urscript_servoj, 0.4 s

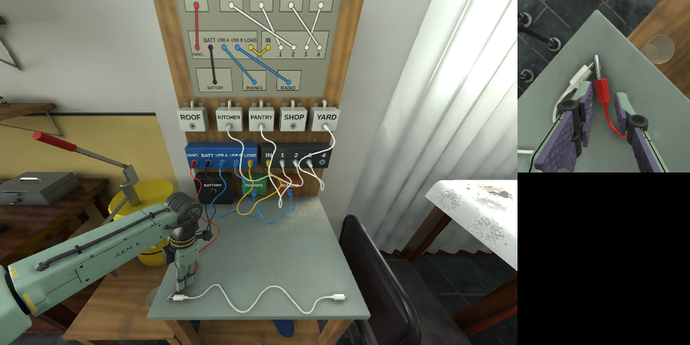R joints -94 105 92 129 -97 -93 -166, 510 227 39, -17 18 -97, 73 68 0, 25. Torso joints 609. Base. Head 0 33. Camera 245 0 579, 84 0 -54, 0 -100 0
servoj([-1.6435, 1.8325, 1.6076, 2.2478, -1.6982, -1.6201, -2.9029])
rq_move(203)
set_torso([0.609])
set_base([0.000, 0.000, 0.0000])
set_head([0.0000, 0.5700])

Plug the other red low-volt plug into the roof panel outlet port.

servoj([-1.6374, 1.8096, 1.6444, 2.2522, -1.6573, -1.6036, -2.9134])
set_head([0.0012, 0.5700])
